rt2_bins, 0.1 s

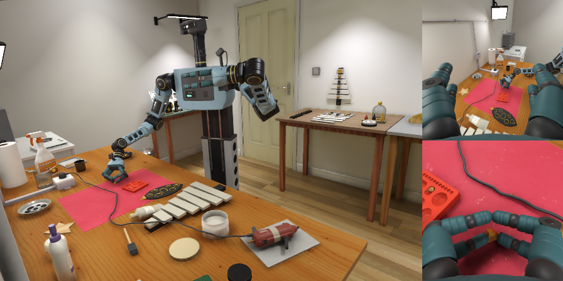R 517 -310 15, 66 33 -68, 45 -89 0, 0, tips 19 -8 108, 19 7 108, -19 13 110, -19 -13 109. L 529 227 512, 13 -99 -7, -99 -12 -2, 112, tips 19 66 131, 19 -66 131, -19 -66 131, -19 66 131. Base. Camera 1343 714 568, -84 -45 -29, -45 89 -7

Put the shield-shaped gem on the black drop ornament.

0 128 128 133 128 128 128 255 128 128 128 128 128 128 128 128 128 128 128 128 128 128 128 128 128 128 0 128 128 128 128 128 128 128 128 128 128 128 128 128 128 128
